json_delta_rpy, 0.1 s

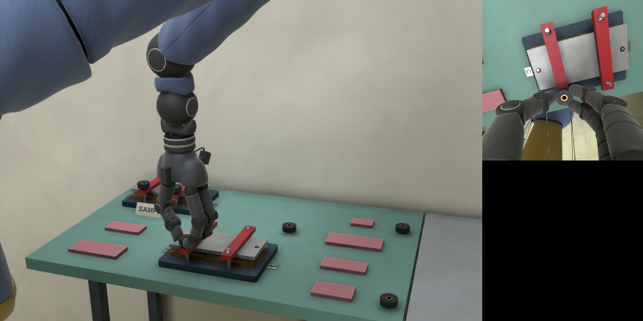R 559 10 875, 0 -1 -100, 18 -98 1, 20, tips 0 -22 176, 15 21 178, -15 21 178. Base. Camera -56 -875 1376, 62 72 -31, 75 -66 -2

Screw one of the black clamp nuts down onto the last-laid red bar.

{"arm": {"position": {"x": 0.3, "y": -0.4, "z": -0.1}, "rotation": {"roll": 0.2, "pitch": -0.1, "yaw": -10.8}, "grip": 0.03}}
